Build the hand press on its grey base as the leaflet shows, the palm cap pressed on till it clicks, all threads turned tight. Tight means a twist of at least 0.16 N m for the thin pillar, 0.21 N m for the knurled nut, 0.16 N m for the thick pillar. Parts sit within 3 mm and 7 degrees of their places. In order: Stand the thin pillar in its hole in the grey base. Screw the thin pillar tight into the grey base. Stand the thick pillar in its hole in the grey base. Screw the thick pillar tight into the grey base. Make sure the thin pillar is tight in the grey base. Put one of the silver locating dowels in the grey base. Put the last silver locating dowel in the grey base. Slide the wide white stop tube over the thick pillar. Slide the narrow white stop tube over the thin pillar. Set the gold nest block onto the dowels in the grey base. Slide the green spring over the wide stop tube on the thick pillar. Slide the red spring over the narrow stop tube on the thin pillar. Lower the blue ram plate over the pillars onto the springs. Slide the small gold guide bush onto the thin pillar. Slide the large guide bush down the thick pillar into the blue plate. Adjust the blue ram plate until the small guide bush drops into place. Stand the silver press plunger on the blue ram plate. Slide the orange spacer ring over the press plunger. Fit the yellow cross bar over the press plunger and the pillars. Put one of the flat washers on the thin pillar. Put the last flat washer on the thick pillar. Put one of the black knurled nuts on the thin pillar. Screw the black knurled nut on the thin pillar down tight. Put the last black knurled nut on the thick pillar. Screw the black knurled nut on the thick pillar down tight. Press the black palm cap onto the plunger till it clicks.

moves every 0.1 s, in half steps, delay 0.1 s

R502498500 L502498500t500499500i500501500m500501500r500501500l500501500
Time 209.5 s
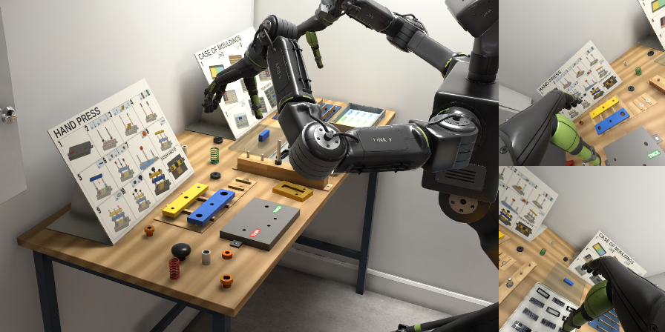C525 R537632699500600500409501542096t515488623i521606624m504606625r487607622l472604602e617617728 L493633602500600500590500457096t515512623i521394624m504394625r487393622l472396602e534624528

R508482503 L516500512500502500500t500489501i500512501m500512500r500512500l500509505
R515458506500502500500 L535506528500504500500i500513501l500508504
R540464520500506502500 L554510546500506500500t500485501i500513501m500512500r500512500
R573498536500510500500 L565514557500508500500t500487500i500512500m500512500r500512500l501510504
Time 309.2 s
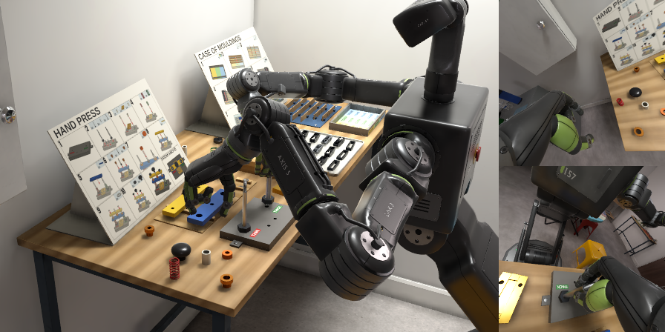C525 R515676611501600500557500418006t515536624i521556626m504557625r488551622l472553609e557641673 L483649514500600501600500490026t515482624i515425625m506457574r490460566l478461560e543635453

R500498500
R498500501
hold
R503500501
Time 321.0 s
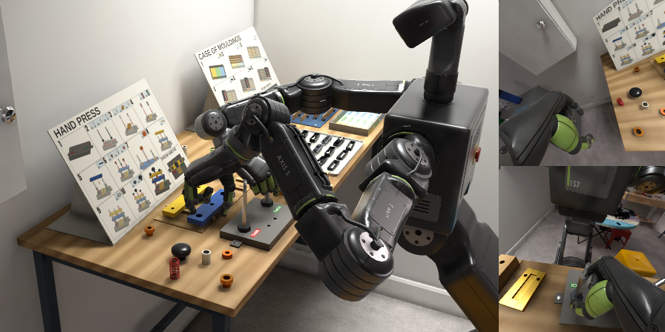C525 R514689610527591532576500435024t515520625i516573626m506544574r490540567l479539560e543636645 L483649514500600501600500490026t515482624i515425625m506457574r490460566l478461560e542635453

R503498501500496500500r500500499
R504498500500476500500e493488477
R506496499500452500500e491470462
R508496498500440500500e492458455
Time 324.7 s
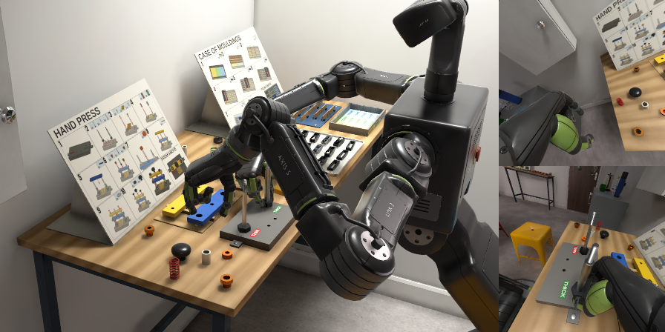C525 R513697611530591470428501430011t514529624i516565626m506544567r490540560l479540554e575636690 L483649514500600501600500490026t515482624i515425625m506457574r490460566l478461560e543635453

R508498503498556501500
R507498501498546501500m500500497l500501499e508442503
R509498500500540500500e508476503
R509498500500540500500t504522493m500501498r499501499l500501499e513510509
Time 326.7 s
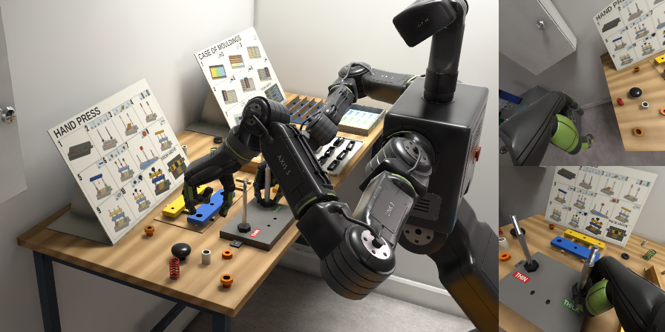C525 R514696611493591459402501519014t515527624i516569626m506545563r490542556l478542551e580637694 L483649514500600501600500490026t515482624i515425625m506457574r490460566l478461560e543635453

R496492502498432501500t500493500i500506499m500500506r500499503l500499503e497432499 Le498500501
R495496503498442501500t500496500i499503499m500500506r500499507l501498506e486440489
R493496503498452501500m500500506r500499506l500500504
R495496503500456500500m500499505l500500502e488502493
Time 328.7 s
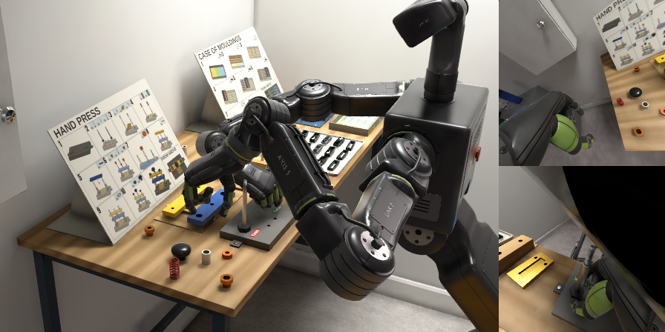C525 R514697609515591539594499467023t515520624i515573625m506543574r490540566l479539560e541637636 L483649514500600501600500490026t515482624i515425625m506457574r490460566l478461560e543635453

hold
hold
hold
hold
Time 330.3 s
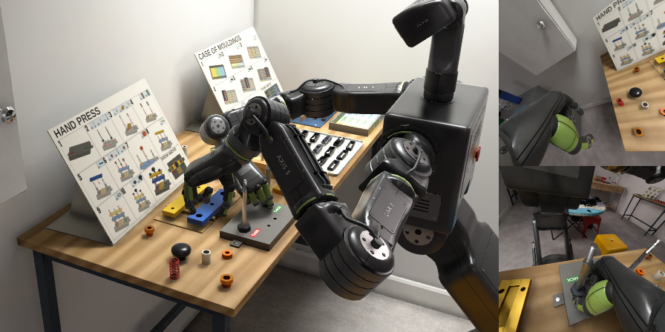C525 R513698610540591512527501404012t514528624i515567625m507544573r490540565l479539559e552644664 L483649514500600501600500490026t515482624i515425625m506457574r490460566l478461560e543635453

R503498512498616501500i503478493m500500497r500500497l501501497e590498623
R507496510499610503500t503521493m500500497r500500497e596486609
R507496506498580501500m500500497r500500497l500500498
R506496504496548502500m500500497r500500497l500500498
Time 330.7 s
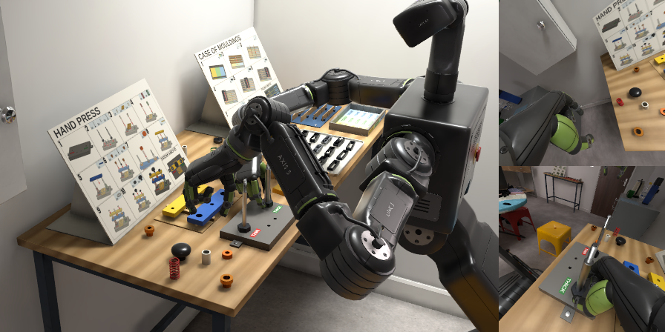C525 R513697611537591480450501414011t514529624i515566625m507544569r490540561l479540555e569642685 L483649514500600501600500490026t515482624i515425625m506457574r490460566l478461560e543635453

R504496500498532501500
R504496500501528502500m500500497r500501497l500501498
R505496502501528502500
R505498502500528500500m500500497l500501498
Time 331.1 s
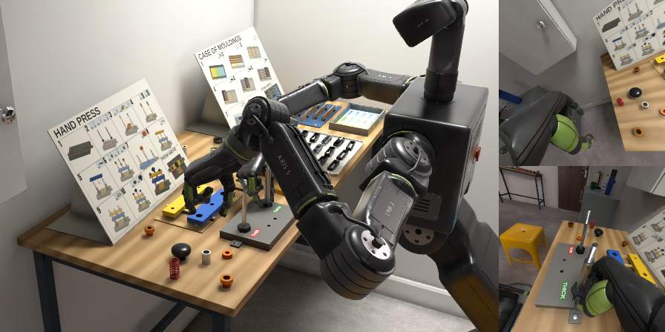C525 R513697611530591471430501428011t514528624i515566625m507544566r491541558l479540553e574640690 L483649514500600501600500490026t515482624i515425625m506457574r490460566l478461560e543635453

R505498502500528500500m500501498r499501499e515474513
R504498503500536500500
R505498502500544500500
R506498504498548501500r500501499l500501499
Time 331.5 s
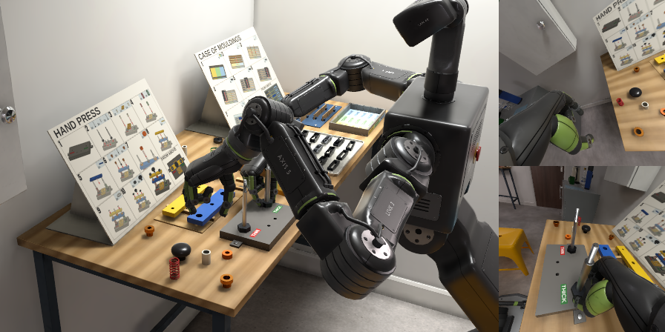C525 R513698611522591465415501448012t514528624i515566625m507545563r490541557l478541552e577633692 L483649514500600501600500490026t515482624i515425625m506457574r490460566l478461560e543635453

R507498501498548501500e517488512
R509498500500548500500
R511500499500556500500e522564509
R511500499500566500500e513578500
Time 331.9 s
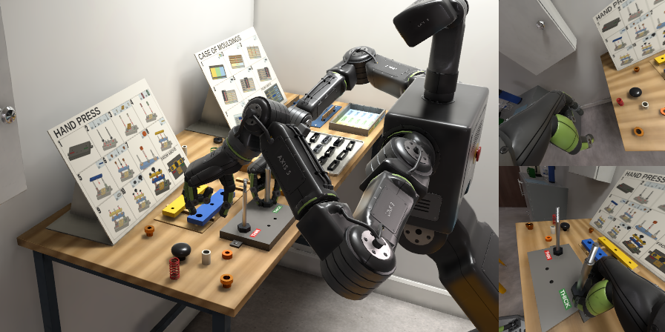C525 R514698611508591459402500480011t514529624i515566625m507545563r490542556l478542551e582636695 L483649514500600501600500490026t515482624i515425625m506457574r490460566l478461560e543635453

R511502499500582500500
R510502498500594500500
R508498498499574503500
R506498499501534502500
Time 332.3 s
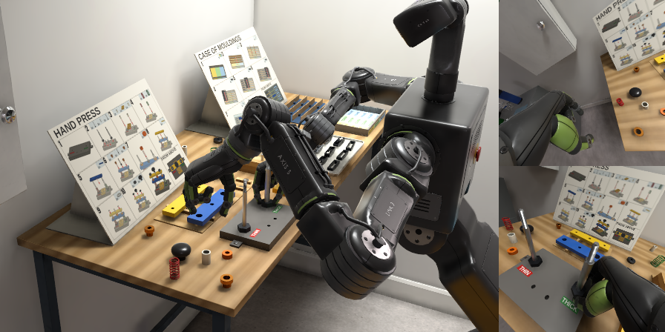C525 R514697611483591461408500539011t514529624i515566625m507545563r490542556l478542551e578650690 L483649514500600501600500490026t515482624i515425625m506457574r490460566l478461560e543635453

hold
hold
R501494502499490498500t504518494i504480493r500501500
R499488503500476496500t501508498i501491498
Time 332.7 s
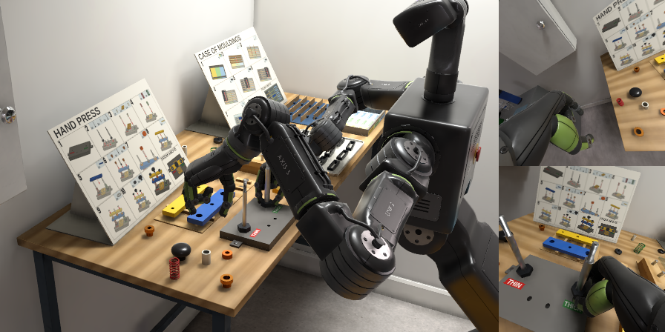C525 R515697611480591463411499545011t514529624i515566625m507545563r490542556l478542551e577650690 L483649514500600501600500490026t515482624i515425625m506457574r490460566l478461560e543635453

R496484502500448496500t499500500i500501500r500499500e526454527
R496482502499422498500t499498500i499503500r500499500e529436528
R497484504498420501500t500496500i500504500e521438521
R495492504498430501500t500492500i500506500m500499504r500499502l500499501e504444509
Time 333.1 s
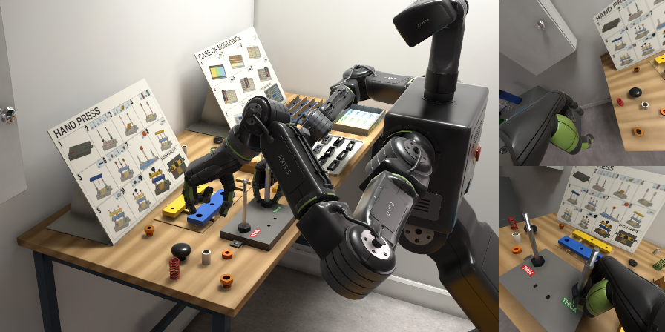C525 R514695611500591459400501504014t514528624i514569625m507545563r490542556l478542551e582639695 L483649514500600501600500490026t515482624i515425625m506457574r490460566l478461560e543635453

R495496503497440499500t501493500i501504500m500499507r500499506l501498505e490458498
R494498501497448499500m500498507r500499505l500498504
R495498503498450501500m499500506l501498504
R496498502500448500500m499500504r500500502l500499504
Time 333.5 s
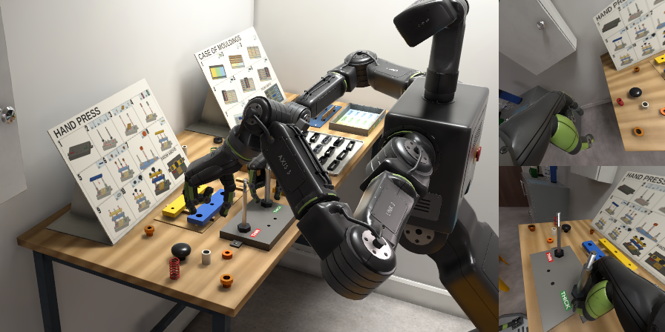C525 R514695611517591461408501462023t515520624i515574625m507543570r490541561l478540555e579634693 L483649514500600501600500490026t515482624i515425625m506457574r490460566l478461560e543635453

R499498498500440500500t500500501m500501503r500500502
R500498496500428500500r500500502
R497498495498412501500r500500502l501500502
R498498492498400501500m500500501r500500502e417526424
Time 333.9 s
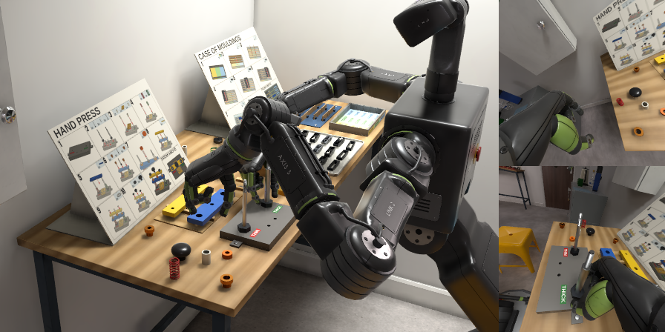C525 R513695611533590474436502424023t515520625i515574625m506544574r490541563l478539558e570643686 L483649514500600501600500490026t515482624i515425625m506457574r490460566l478461560e543635453

R500498491498394501500r500500502e405510403
R500498491500392500500r500500502e409500388
R503498492500392500500e417496378
R506498493500392500500
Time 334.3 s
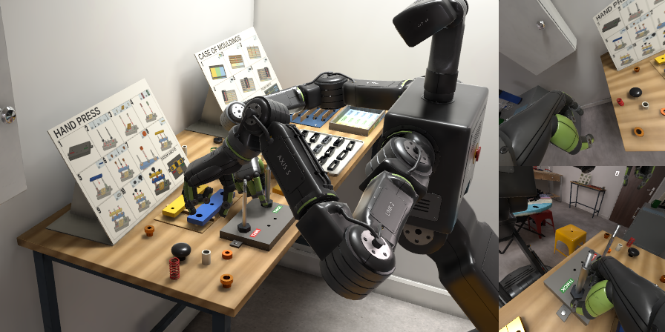C525 R513695610543590503508499400023t515520625i515574625m506543574r490540566l479539560e552644664 L483649514500600501600500490026t515482624i515425625m506457574r490460566l478461560e543635453

R506498495502392499500
R509500496503392501500e458482385
R509508496503392501500e472466400
R508516498503400501500e482458420
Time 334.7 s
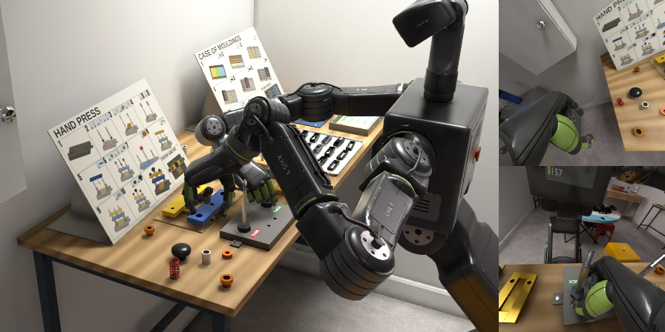C525 R514695609529591531576498435023t515520625i515574625m506543574r490540566l479539560e542640640 L483649514500600501600500490026t515482624i515425625m506457574r490460566l478461560e543635453

R505512502503436501500
R504504503
hold
hold
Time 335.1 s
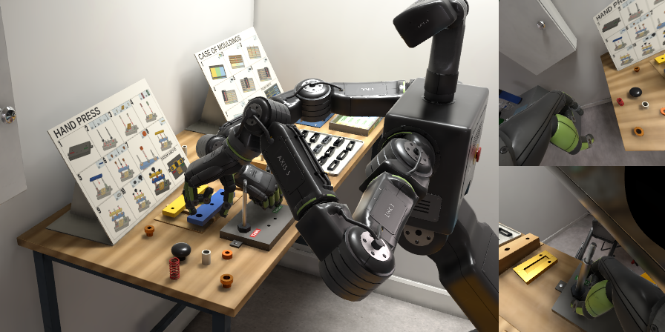C525 R514697609515590540595499468023t515520625i515574625m506543574r490540566l479539560e541637635 L483649514500600501600500490026t515482624i515425625m506457574r490460566l478461560e543635453

hold
hold
Rt500506500i499495500
R503496501499502503500
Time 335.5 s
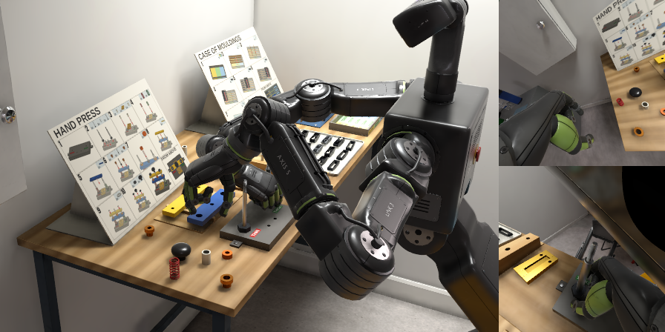C525 R514698610515590540595499468023t515520625i515574625m506543574r490540566l479539560e541637635 L483649514500600501600500490026t515482624i515425625m506457574r490460566l478461560e543635453

R503496501499504503500t500506500i500495500
R501496502499508503500t500505500i500494500
R501498502500514500500t500505500i500494500e501512502
R501498502500528500500t500505500i500499500
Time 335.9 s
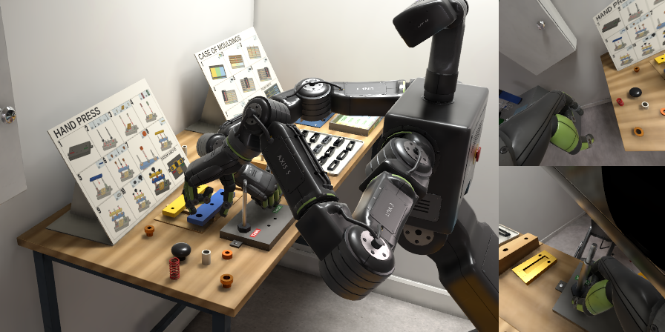C525 R514697610515591539593500464013t515527625i515568626m506543574r490540566l479539560e542638637 L483649514500600501600500490026t515482624i515425625m506457574r490460566l478461560e543635453

R497500504500560500500t501508498i501491498m500500499r500500499l500500499e509530533
R496500506498594501500t502517495i503483495m500500497r500500497l500500498
R498500510498610501500t503523491i504476491l501500497
R499498512500614500500m500500497r500500497e546512620
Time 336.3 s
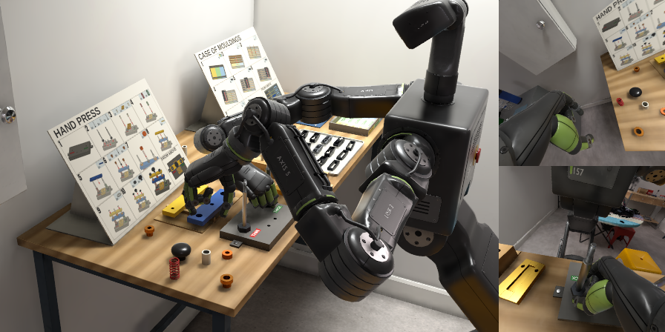C525 R513697610533591527563500423011t515529625i516567626m506544572r490540564l479539558e545643651 L483649514500600501600500490026t515482624i515425625m506457574r490460566l478461560e542635453

R501498511500614500500t503524492i503476492m500500497r500500497l501500497e566506630
R502498513499614503500m500500497e581502632
R503498512499614503500m500500497r500500497l500500498e592500624
R507498510498612501500m500500497r500500497l500500498e595492607
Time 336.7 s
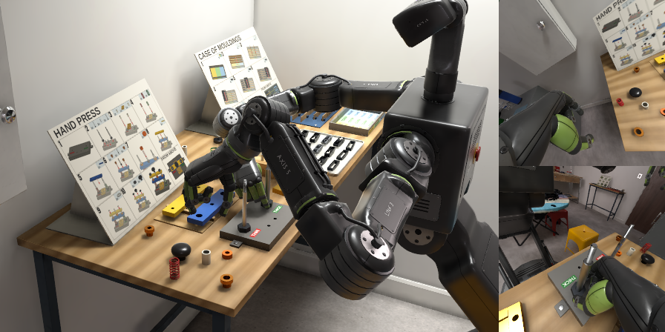C525 R513697611542591494485501401011t514529624i516566626m507544569r491540561l480539555e561644677 L483649514500600501600500490026t515482624i515425625m506457574r490460566l478461560e543635453

R506498508498604501500e587478585
R508500507499592503500m500500497r499501497l500501498e572462563
R507498506499578503500e551450542
R506498504498562501500e529444524
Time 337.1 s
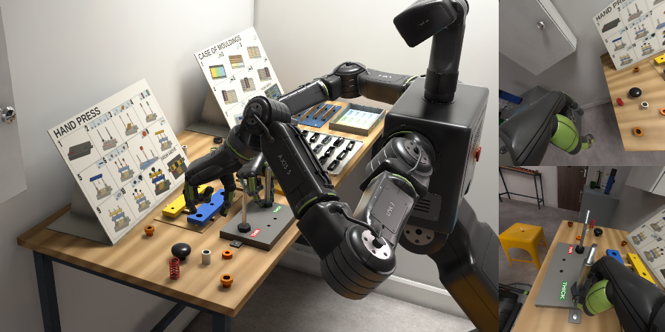C525 R513697611527591468423500436011t515529624i515566626m507544565r490541558l479540553e576637691 L483649514500600501600500490026t515482624i515425625m506457574r490460566l478461560e543635453

R505498502498550501500t503524492m500501498r500501499l500501499
R505498502497534499500e510472506
R504498500497522499500
R504498500500516500500r500501499l500501499e507508506
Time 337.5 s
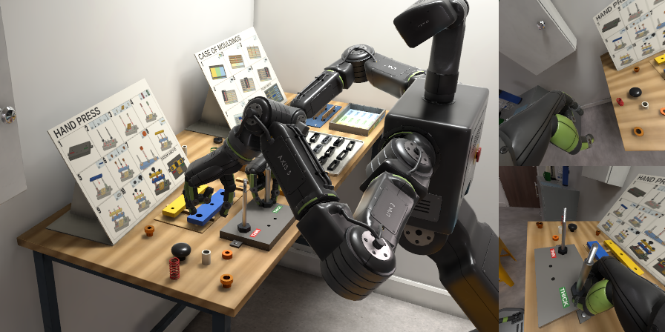C525 R514697611515591460407500464011t515529624i515566626m507545563r490542557l478541552e579630693 L483649514500600501600500490026t515482624i515425625m506457574r490460566l478461560e543635453

R504498500500516500500
R504498500500516500500
R504498500500516500500
R506500499500522500500
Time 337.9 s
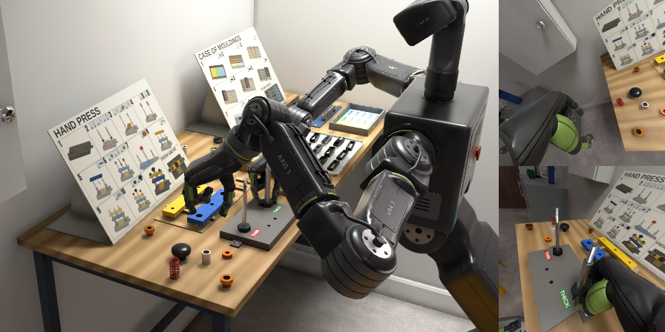C525 R514697611510591459403500475011t514529624i515566626m507545563r490542556l478542551e581632694 L483649514500600501600500490026t515482624i515425625m506457574r490460566l478461560e543635453

R508502498502540499500e512558503
R509502500502562499500
R511502499500582500500
R510502498498592501500
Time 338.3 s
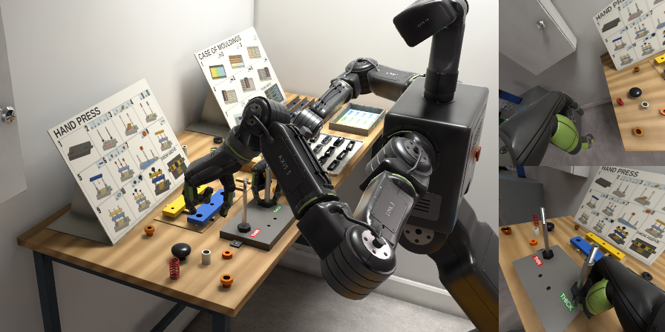C525 R514697611496591458400500510011t515529624i515566626m507545563r490542556l478542551e582645694 L483649514500600501600500490026t515482624i515425625m506457574r490460566l478461560e543635453

R508500498498566501500
R504500500500528500500
hold
R503500501
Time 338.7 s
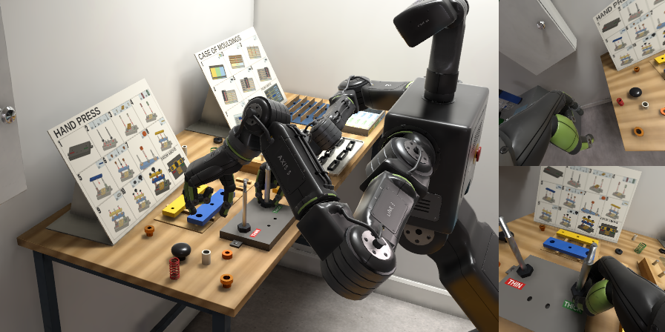C525 R514697611480590462411500546011t514529624i515566626m507545563r490542556l478542551e578652689 L483649514500600501600500490026t515482624i515425625m506457574r490460566l478461560e543635453

R503500501502498499500t504519494i503481494
R501496502502490499500t501507498i501492498e503486507
R501492502501476497500t500499500i500501500
R498488501501448497500t499497500i500503500
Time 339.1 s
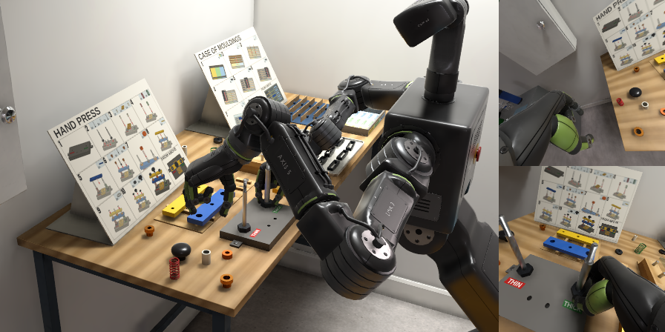C525 R514697611483591462409500541012t515528624i515567626m507545563r490542556l478542551e578649691 L483649514500600501600500490026t515482624i515425625m506457574r490460566l478461560e543635453

R496484502499422498500t499495500i500504500e529438528
R495486503497418499500t500491500i500507500m500499504r500498503l500499501
R495490503498428501500t500494500i500506499m500500506r500498506l501498505
R494494501498438501500i500503500m500500506r500499505l500499504
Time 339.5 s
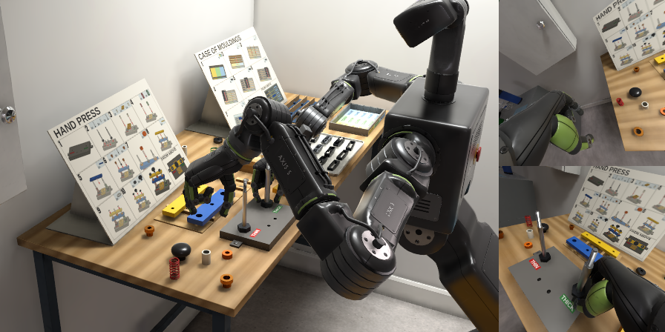C525 R514695611505591459400502490022t514522625i515573626m507544565r490541557l478541551e582637695 L483649514500600501600500490026t515482624i515425625m506457574r490460566l478461560e543635453

R494496501498446501500i500499500m500500506r500500503l500499503
R495496503498450501500m500499505r500500502l500500502
R498498501500446500500r500500502
R499500498500434500500m500500502r500500502l501500502
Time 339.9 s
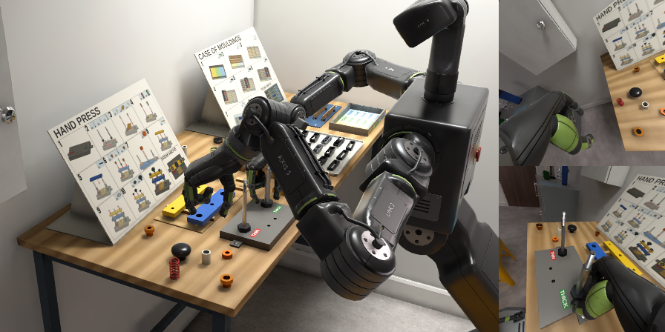C525 R513695612521591464412501452023t514520624i515573626m507543573r490540562l478540556e578636693 L483649514500600501600500490026t515482624i515425625m506457574r490460566l478461560e543635453

R497500495500422500500r500500502
R497498493499408498500r500500502l500500502
R498496492499396498500r500500502l500500502e414522417
R500496491498390501500e405506397
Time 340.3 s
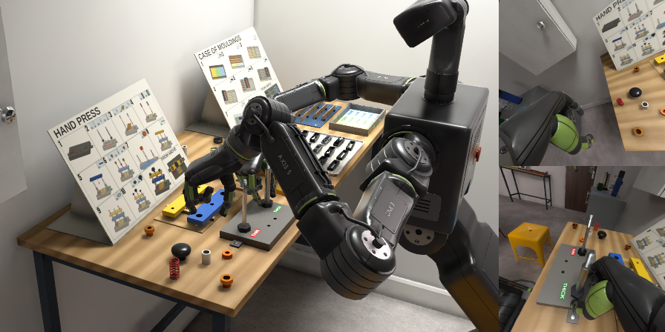C525 R513695611539590482455501411023t514520624i515573626m507544574r490541565l478540558e564644680 L483649514500600500600500490026t515482624i515425625m506457574r490460566l478461560e543635453

R502498490498390501500e409498384
R505500491500390500500e420492374
R506498493502390499500e435488369
R506498495503390501500e446484373
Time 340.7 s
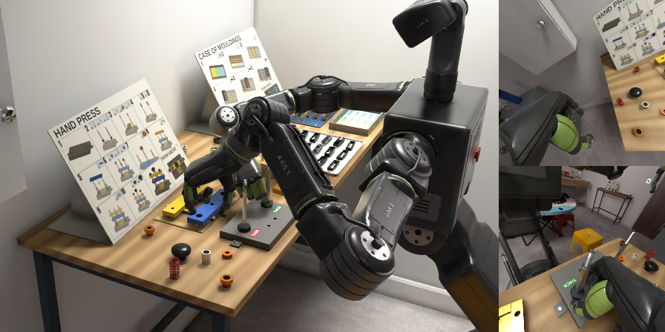C525 R513695610540590513533499406023t514520624i515573626m507544574r490541566l478540559e547643655 L483649514500600501600500490026t515482624i515425625m506457574r490460566l478461560e543635453

R509500496503388501500e461478386
R510508498503388501500e474464404
R508516498503394501500e484462425
R507512501503430501500e495476461
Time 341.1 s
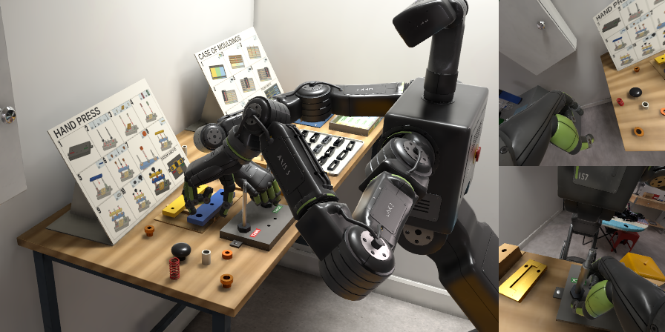C525 R514696609518591538591499459023t514520624i515573626m507544574r490541566l478540559e541637635 L483649514500600501600500490026t515482624i515425625m506457574r490460566l478461560e543635453

R504504503
hold
R502500504500500500500
R503498501
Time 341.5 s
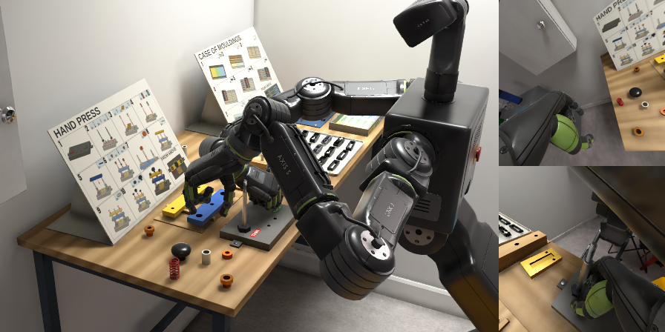C525 R514698610509590542598499479023t514520624i515573626m507544574r490541566l478540559e541636634 L483649514500600501600500490026t515482624i515425625m506457574r490460566l478461560e543635453

hold
Rt501505500i500494500
R503496501501502502500i500493500
R504496500499502503500t501505500i500493500
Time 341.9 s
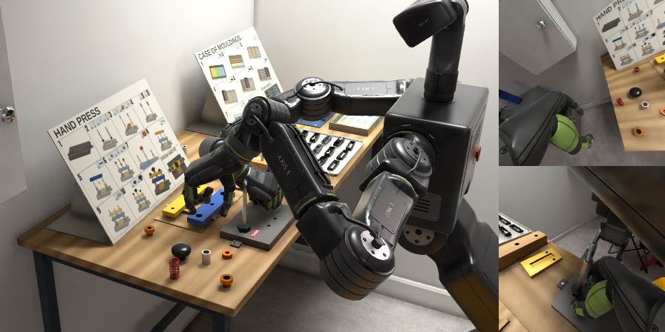C525 R514698609509590542598499479020t515522625i515571626m507544574r490541566l478540559e541636634 L483649514500600501600500490026t515482624i515425625m506457574r490460566l478461560e543635453

R504496500499504503500t500505500i500493500
R503498501501506502500t500504500i500498500
R501498502500514500500t500505500i500499499e501514502
R501498502500524500500t501507498i502489497
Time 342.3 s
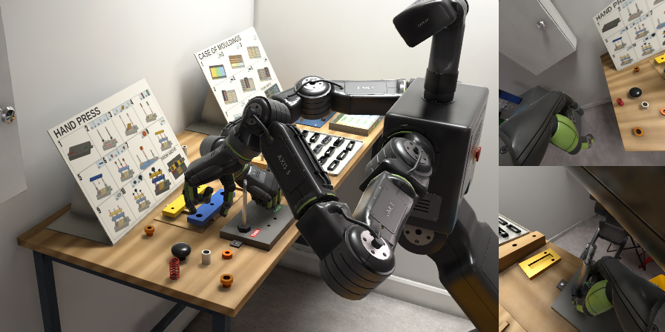C525 R514697609510590542597501476014t515526625i515567626m507544574r490541566l478540559e541636635 L483649514500600501600500490026t515482624i515425625m506457574r490460566l478461560e543635453

R497498504498558501500t501515496i503480494m500500497r500500497l500500498
R496498506498592501500t503522493i504474491l501500497
R495498509498610501500t503522493m500500497
R496498511500614500500t503523492m500500497r500500497l501501498
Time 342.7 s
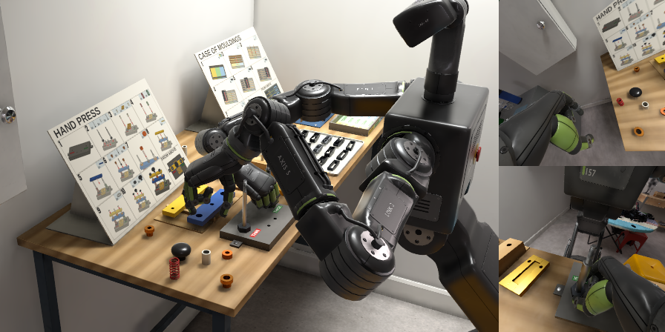C525 R514697609528591531573500432011t514527624i515564626m507544571r490541563l479540557e544641647 L483649514500600501600500490026t515482624i515425625m506457574r490460566l478461560e543635453

R497498512498616501500m500500497l500500498
R500498513499616503500m500500497r500500497l500500498e568506634
R503498512499616503500t504522493m500500497r500500497l500500498e584496630
R505498511498612501500e593490617
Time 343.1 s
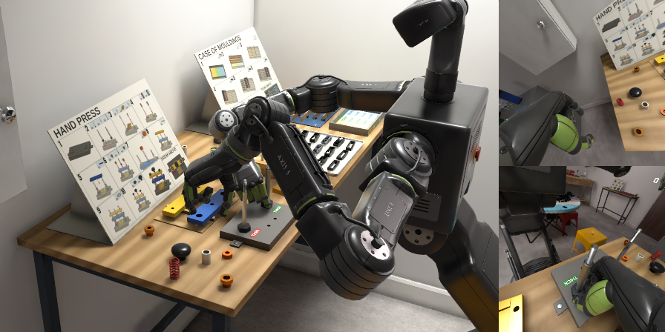C525 R513697610542591500498501400011t514528624i515564626m507544568r490540560l479540554e558642674 L483649514500600501600500490026t515482624i515425625m506457574r490460566l478461560e543635453

R506498508498584501500m500500497r500501497l500501498
R507496506498552501500
R506498504498536501500m500500497l500501498
R506498504500532500500m500501498r499501499
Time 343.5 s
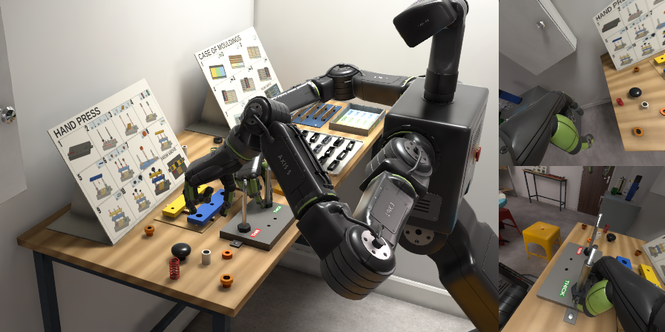C525 R513697611535591477446500416011t514528624i515564626m507544565r491541557l479541552e570641686 L483649514500600501600500490026t515482624i515425625m506457574r490460566l478461560e543635453

R506498504501532502500
R506498504501532502500
R506498504500532500500r500501499e518474516
R506498504500538500500
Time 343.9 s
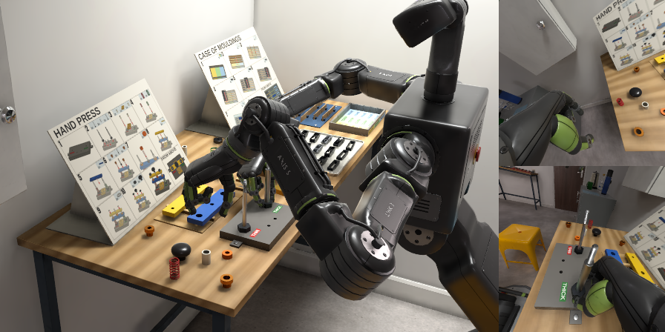C525 R513697611529591469427500432012t515528624i515564626m507545563r490542556l478541551e575637690 L483649514500600501600500490026t515482624i515425625m506457574r490460566l478461560e543635453

R506498504501544502500 L503498501
R508498503501546502500
R508498503500544500500e504446500
R509498500499540498500e509486505
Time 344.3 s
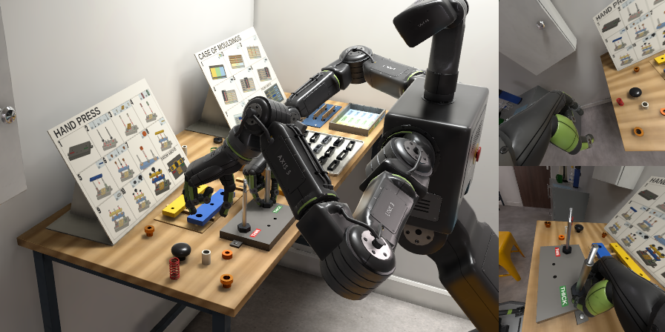C525 R513698611517591462409500458012t515528624i515564626m507545563r490543556l478541551e577626692 L483649514500600501600500490026t515482624i515425625m506457574r490460566l478461560e543635453

R511500499499540498500e520538515
R512500501500550500500e528582518 Le501502502
R513502500500564500500e521592508
R513502500500580500500e499584489
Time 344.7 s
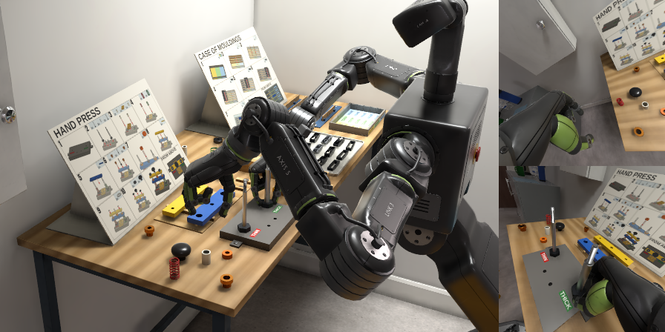C525 R514697611504591458400500491011t515528624i515565626m507545563r490543556l478541551e582639695 L483649514500600501600500490026t515482624i515425625m506457574r490460566l478461560e543635453

R513502498500594500500e467572467
R510500498501576502500
R508500498501538502500
hold
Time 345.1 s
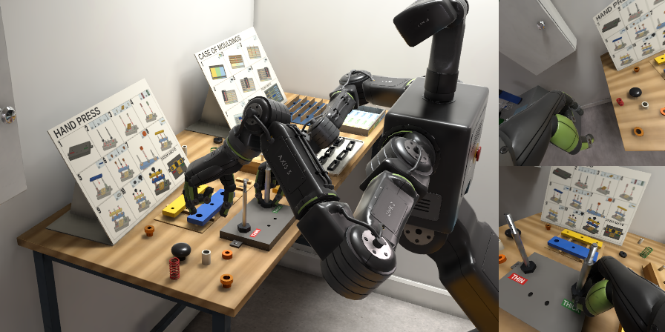C525 R514697611480590462410499545011t515528624i515565626m507545563r490543556l478541551e577649690 L483649514500600501600500490026t515482624i515425625m506457574r490460566l478461560e543635453

hold
R504498500499498498500t503520494i504476492
R503494501500488496500t501510498i502488497
R503490501500474496500t500499500i500501500
